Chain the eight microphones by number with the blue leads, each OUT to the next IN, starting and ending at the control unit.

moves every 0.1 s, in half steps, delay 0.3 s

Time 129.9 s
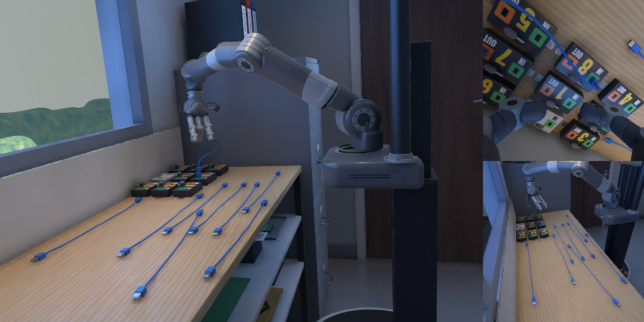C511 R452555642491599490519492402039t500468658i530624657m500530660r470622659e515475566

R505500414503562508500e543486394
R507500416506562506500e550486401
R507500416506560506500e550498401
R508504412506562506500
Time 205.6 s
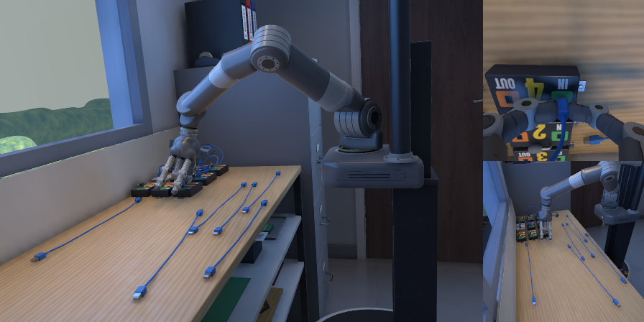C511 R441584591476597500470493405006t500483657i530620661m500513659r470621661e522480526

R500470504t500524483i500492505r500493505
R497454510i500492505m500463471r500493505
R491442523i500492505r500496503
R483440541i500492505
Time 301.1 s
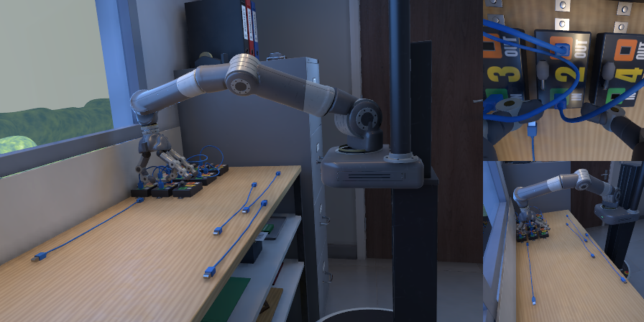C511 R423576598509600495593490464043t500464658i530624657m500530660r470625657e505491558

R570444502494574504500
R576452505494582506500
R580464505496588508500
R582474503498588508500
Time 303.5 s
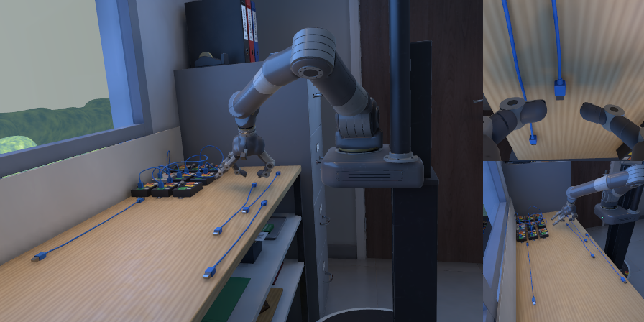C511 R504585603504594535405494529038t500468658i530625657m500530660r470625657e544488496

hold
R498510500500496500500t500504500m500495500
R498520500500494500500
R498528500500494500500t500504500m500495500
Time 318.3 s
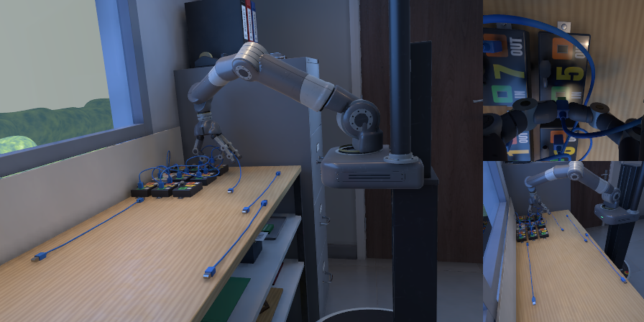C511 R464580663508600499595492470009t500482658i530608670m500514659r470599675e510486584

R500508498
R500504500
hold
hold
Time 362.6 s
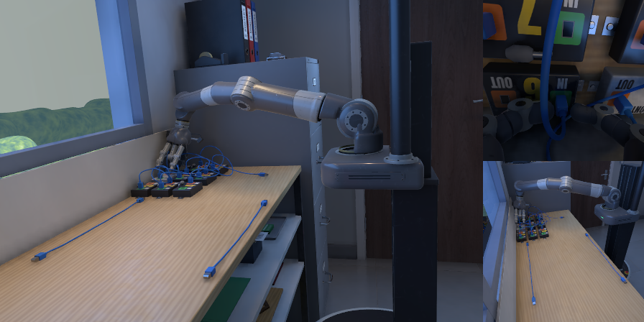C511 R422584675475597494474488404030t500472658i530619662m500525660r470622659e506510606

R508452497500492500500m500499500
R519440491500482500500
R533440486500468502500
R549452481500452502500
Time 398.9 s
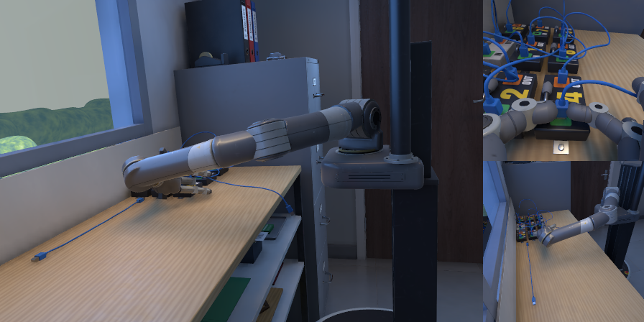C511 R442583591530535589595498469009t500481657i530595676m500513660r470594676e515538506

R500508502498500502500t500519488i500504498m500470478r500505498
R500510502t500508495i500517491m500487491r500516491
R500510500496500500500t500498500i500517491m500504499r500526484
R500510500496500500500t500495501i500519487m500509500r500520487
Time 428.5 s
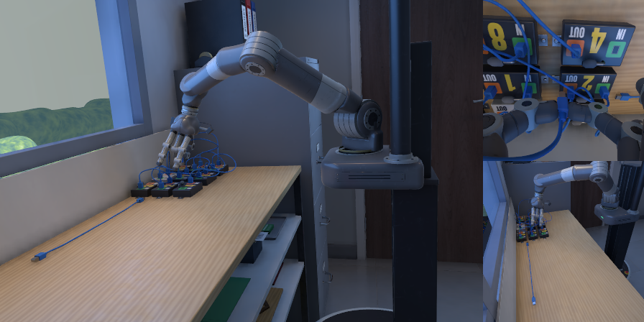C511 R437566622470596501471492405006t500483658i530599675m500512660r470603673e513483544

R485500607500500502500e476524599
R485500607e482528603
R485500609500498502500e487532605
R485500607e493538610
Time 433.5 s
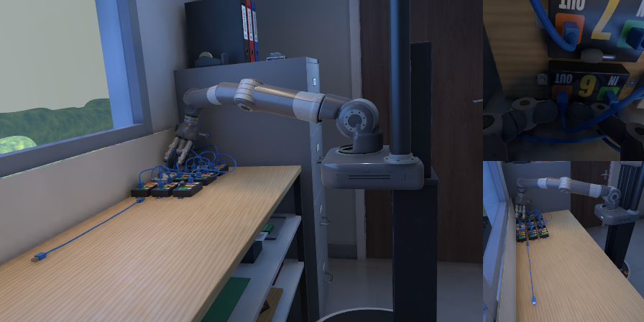C511 R429580692470595501474493404009t500482658i530622660m500514660r470625657e508512612

Rt500503497i500501499m500493496r500497502
Rt500504497r500497503
Ri500500499m500493497r500496503
Ri500500499m500492496r500495504
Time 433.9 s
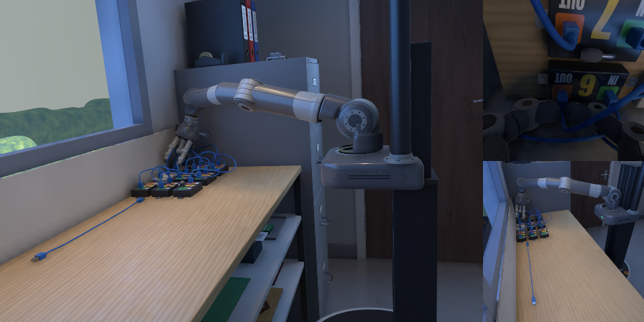C511 R429580692470595501474493404006t500483658i530621660m500512661r470623658e508512612

Rt500505497i500500499r500498502
Rt500506497i500502498m500491495r500502498
Rm500490495
Rt500507496i500504497m500489494
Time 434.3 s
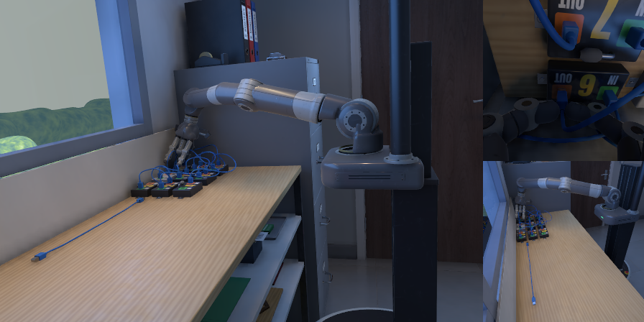C511 R429580692470595501474493404006t500483658i530616664m500512660r470615665e508512612

Rr500503497
Rt500508496m500488493r500504497
hold
Rt500508495i500499500m500486492r500504497
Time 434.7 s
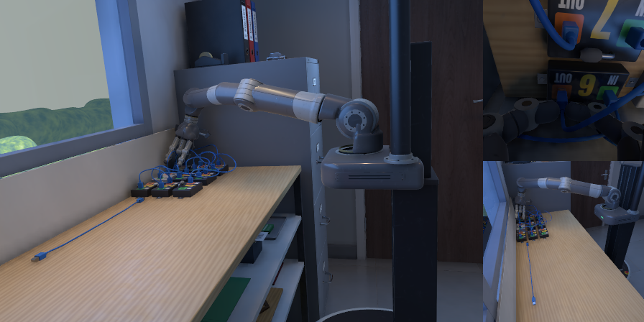C511 R429580692470595501474493404005t500483658i530618663m500512660r470614666e508512612

hold
Rt500509495m500485492
R500502500t500510495i500495503m500484491r500499500
R500506500
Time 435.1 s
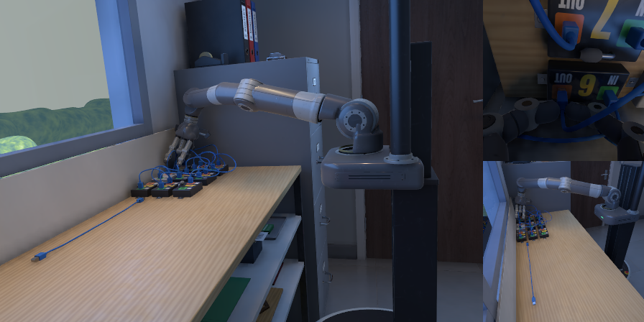C511 R429580692470595501474493404005t500483658i530617664m500512660r470618663e508512612

R500512500t500511494i500495504m500483490r500499500
R500522500m500482489r500494504
R500530500
R500536500t500512493i500498501m500480488r500494504
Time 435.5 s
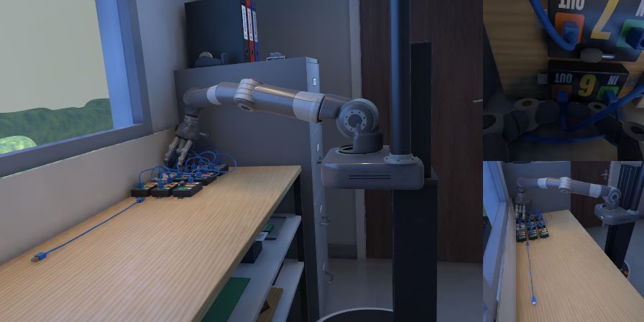C511 R429580692470595501474493404005t500483658i530612667m500512660r470616664e508512612

R500542500
R500544500t500513493i500498501m500479488
R502542500m500478488r500498501
R502544500
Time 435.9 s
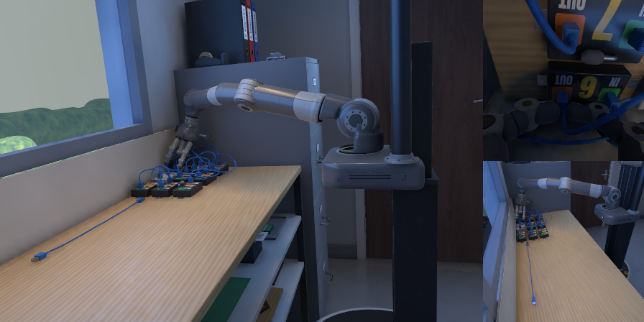C511 R428582692469595502474493404006t500483657i530610668m500513659r470610668e508513611

Rt500514493i500498501m500477488r500498501
R502540500
Rt500515493i500498502m500475488r500499501
hold
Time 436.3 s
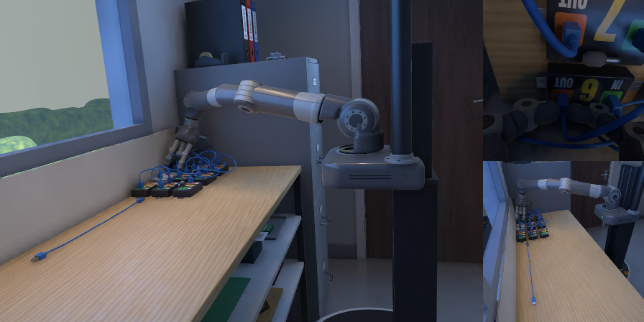C511 R428584692469595502474494404007t500483656i530609669m500513658r470608669e508514611

Rt500516492i500498501m500474486r500498502
hold
Rm500473485r500498501
Rt500517491i500499501m500472484r500498501
R502534500r500498501
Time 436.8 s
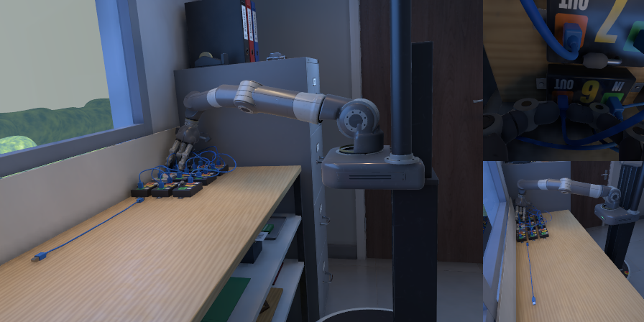C511 R428584692469595502474494404007t500483656i530605671m500513658r470606671e508514611

R502524500t500512494i500502499m500479489r500503498
R502514500t500499499i500511492m500497498r500512492
R502510500t500487502i500516489m500513501r500516489
R502508500t500484503i500515489m500517502r500515489
R500498500t500485503i500510492m500518503r500510492
R500484500t500493501m500508502
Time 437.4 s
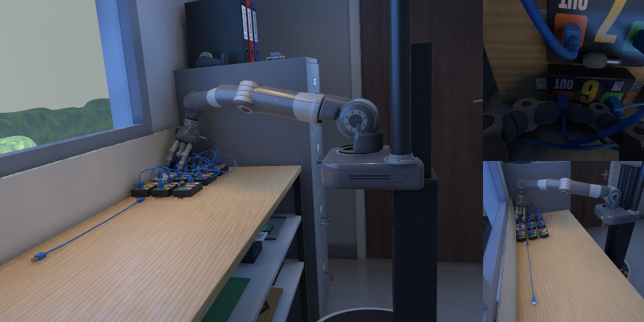C511 R428584692470595501474493404011t500480656i530615665m500515658r470615665e508514612

R500470498i500504496m500502500
R498458496t500496500i500503497m500498499
R497444486500496500500t500506498i500500499m500482492r500496503
R496436476500492500500t500519491i500496503m500466483r500493506
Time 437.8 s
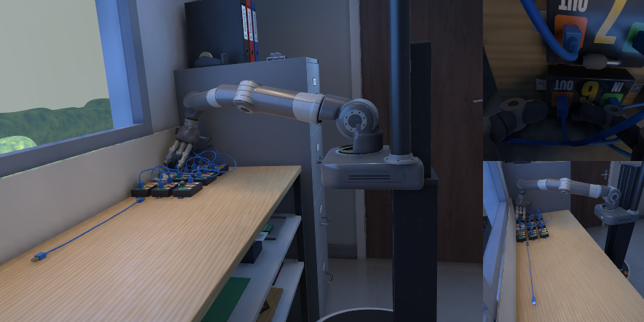C511 R429583692470595501474493404039t500468659i530622660m500531660r470624658e508512612

R491442457500488500500t500517492i500493506m500473487r500492506
R488456439500484500500t500495502i500509492m500516507r500504497
R485474425500480500500i500511491
R483488417500476498500i500508493
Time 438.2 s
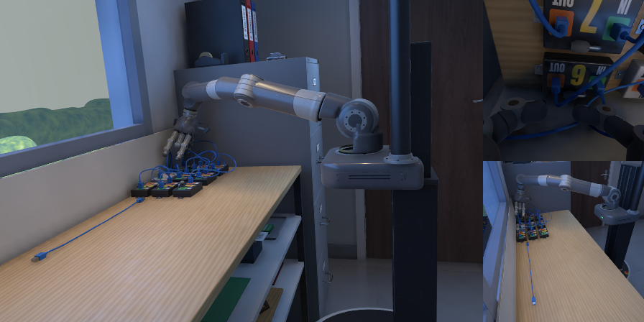C511 R427569686470595500480493402000t500480653i530615666m500503647r470618662e509505608

R481498413500474498500i500502498
R482500411500474498500i500501499e486486437
R482500409500476498500i500503497
R482502409500476500500
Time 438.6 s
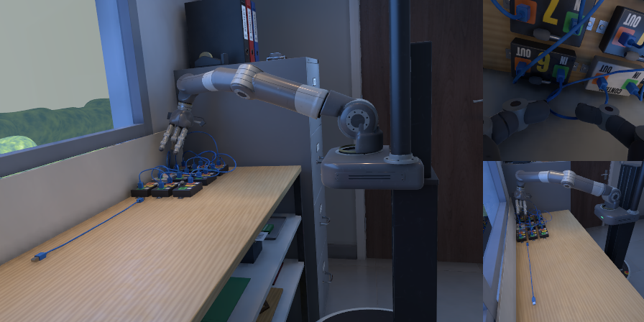C511 R423565668470595495497494400036t500469658i530623659m500528660r470625657e506498595

R482502411498474500500i500503497
R482498411498474498500i500503497
R482500411500476498500
R480502409500476500500
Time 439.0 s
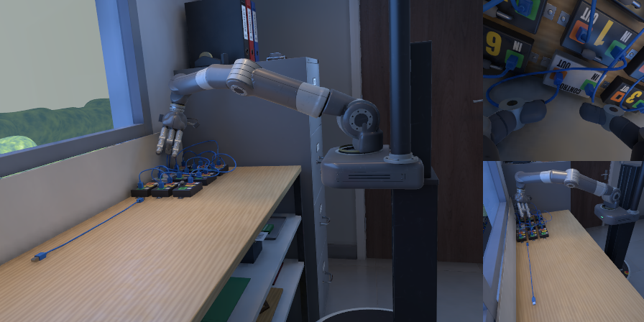C511 R419565650472595490514494401038t500468658i530623659m500529660r470625657e504495582

R480500407500474500500
R482498407500472498500
R480498401500472498500
R477502394500470500500
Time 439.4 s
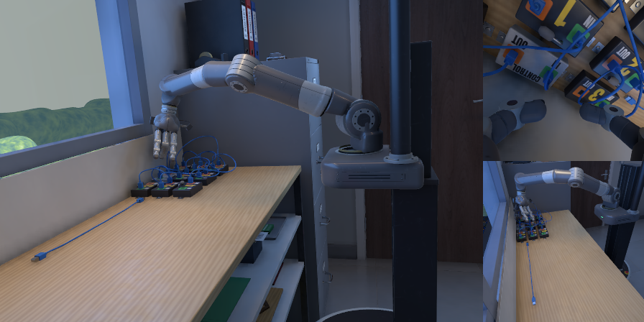C511 R415565630475596485533494406038t500468658i530622659m500529660r470625657e504493571

R477508392500470500500
R479518394500470498500e497516460
R482540405500474498500e490528461
R483564419498478500500
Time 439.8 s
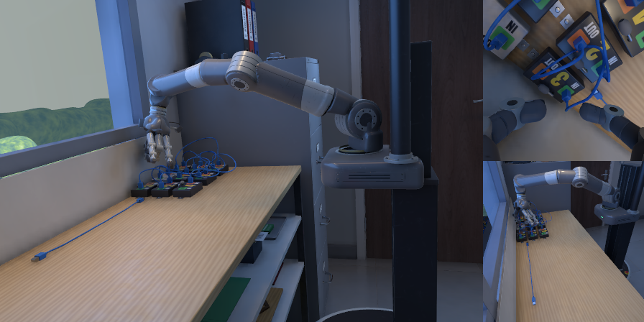C511 R410565607479596481553495415038t500468658i530622659m500529660r470625657e504492562

R486572439498482500500
R491570459500488500500
R496554476500494502500
R499532488
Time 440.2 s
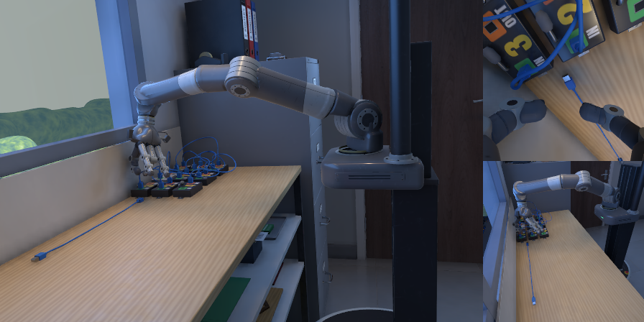C511 R406578586485596477569494428038t500468658i530622659m500529660r470625657e502499554

R500512498
hold
R500500500
hold
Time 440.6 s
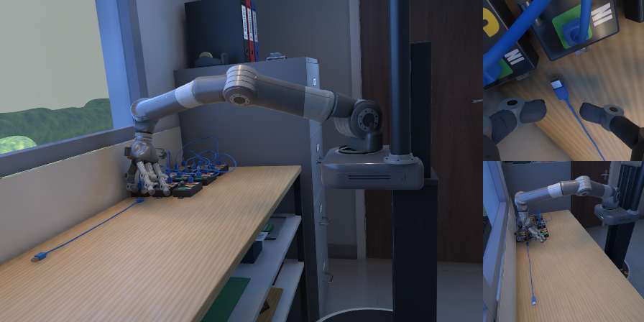C511 R405586583485596476571494430038t500468658i530622659m500529660r470625657e501503552

R500500500500498500500t500503500i500502498m500498500
R500508500498496502500t500506500m500495500
R500518500496496504500
R498526500496496504500i500503497m500495500
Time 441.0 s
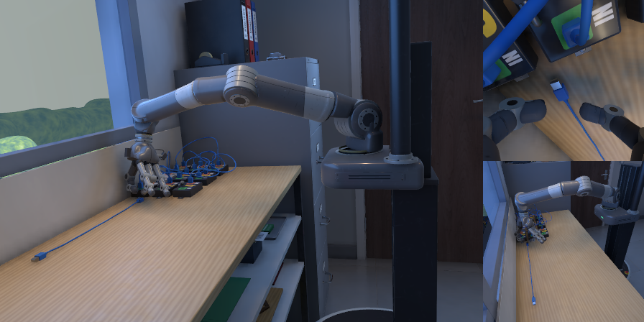C511 R405586582485596476572494430037t500468658i530622659m500529660r470625657e501503552

R498530500496494504500t500503500m500495500
R500526500m500495500
R500516502t500503499m500495500
R500508500t500503500m500495500
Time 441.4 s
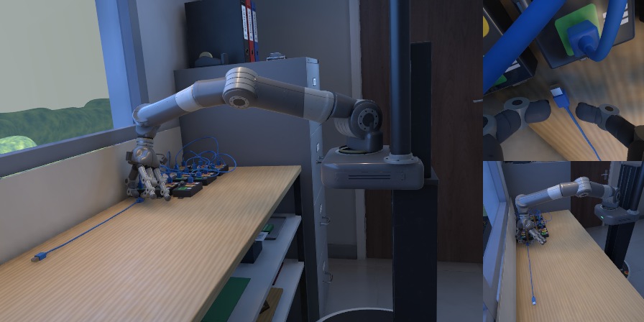C511 R404592582483595472575494434025t500474658i530621660m500522660r470625657e500505553

R500508498498500500500t500503500m500495500
R502506498t500503500m500495500
R502506498t500504501m500495500
Rt500501500i500502498m500496498r500499501
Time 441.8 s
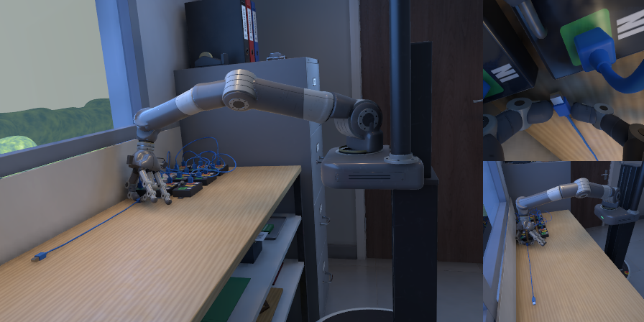C511 R404593582482594472575494434018t500476657i530622660m500517660r470625657e500506553

Rt500505498i500499501m500490494r500496504
Rt500509495i500495504m500484490r500492507
Ri500492506r500491507
Rt500511496i500491507m500485492r500492507
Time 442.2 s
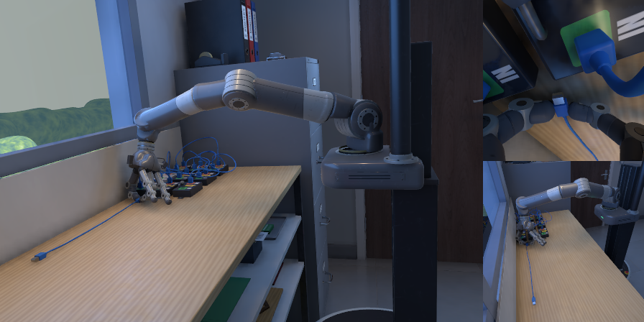C511 R404593582483594472575494434012t500478657i530621660m500513659r470622659e500506553

R500502500i500492506m500484492r500492506
R500496498r500492505
R500486496i500492506r500492505
R505468490504502498500i500492506r500494504
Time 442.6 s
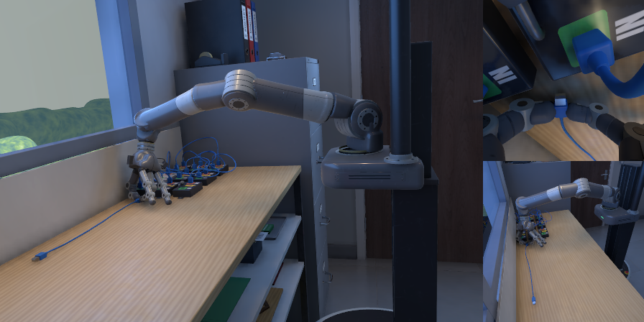C511 R405593582483594471575493434010t500480657i530619662m500513659r470612667e499506554

R511450483504502494500t500508496i500492505m500486492r500493504
R520436473507504488500i500492505m500487493
R532432468509508485500t500504498i500492505m500493496
R552444465507508484500i500492505m500492496r500497501
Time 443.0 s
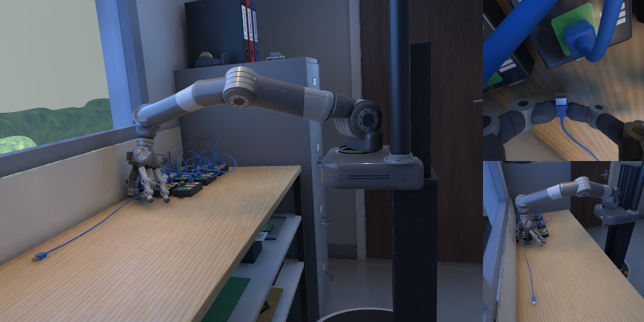C511 R406587580485595473574493433010t500480657i530610668m500513659r470604672e501502552

R570462468505508486500t500506498m500490495r500497501e536456444
R586480477501508492500t500507497i500497501m500488494r500497501e546454435
R595494480498508496500t500508496m500486492r500496501
R603500484498508498500t500509495i500499500m500484491r500497501
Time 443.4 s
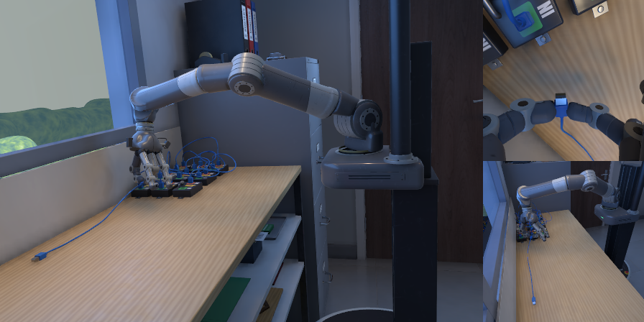C511 R417575573494597478569489428011t500479657i530601674m500514660r470599675e508492542

R603504486498506500500t500510495i500497501m500483491
R603508486498506500500i500496502
R603510490498508500500i500496502e557464457
R600516498498508500500e550472463
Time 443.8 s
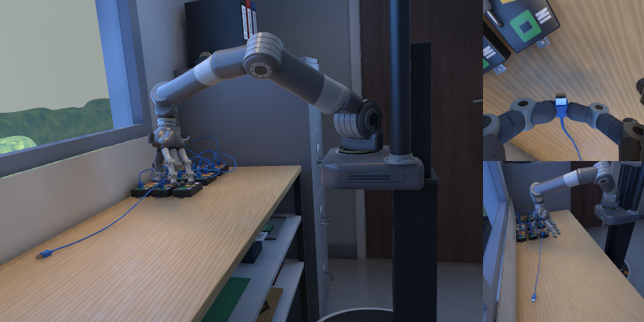C511 R438574569492597477564487424010t500480657i530598675m500513660r470595676e521481529

R598524506498506500500e544476473
R598530510498506500500e539480478
R597532512498508502500e535482482
R597532512498508502500e533484486
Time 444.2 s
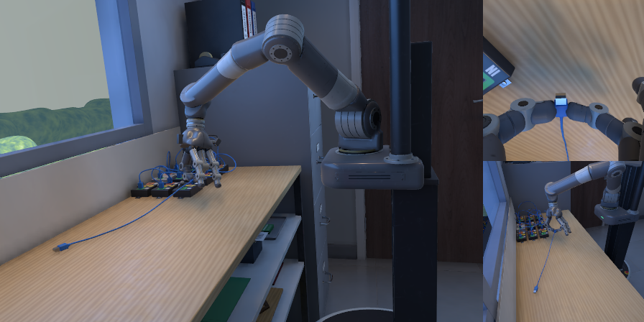C511 R463579568489596476559487421010t500480657i530595677m500513660r470595676e533474520

R595532512498506502500t500509496m500486492e527488490
R587532512498506502500t500510495m500484491e518492493
R577532511498506500500t500509496i500499500m500486492e510496497
R556530508t500505497m500491495r500498501
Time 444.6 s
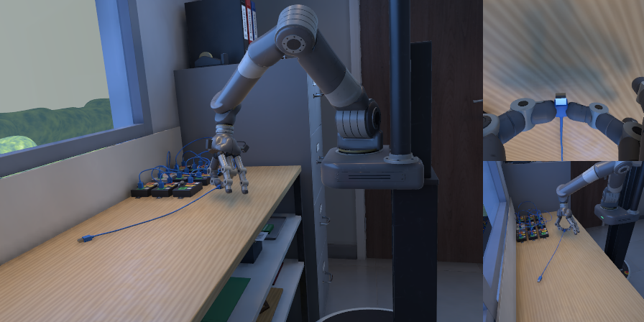C511 R482585570485596474556487418010t500480657i530595677m500513660r470595676e540470517

R534526506500502500500t500504498m500493496r500499501
R514520503
R504514500t500505498m500492496
Rt500506497i500497502m500490495
